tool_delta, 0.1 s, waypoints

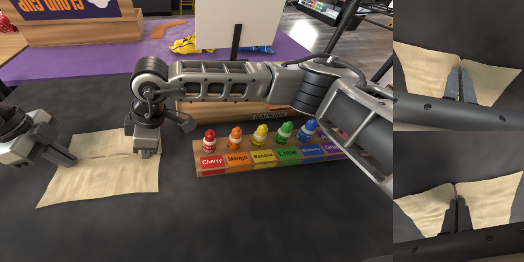R -129 354 245, -26 97 -3, 13 0 -99, 3. L -312 353 222, 26 97 4, -12 -1 99, 4. Base. Head -8 48. Camera 369, 0 74 67, 100 0 0

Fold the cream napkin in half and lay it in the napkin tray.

R501500502500500500502 L501500502501501499503 E499499
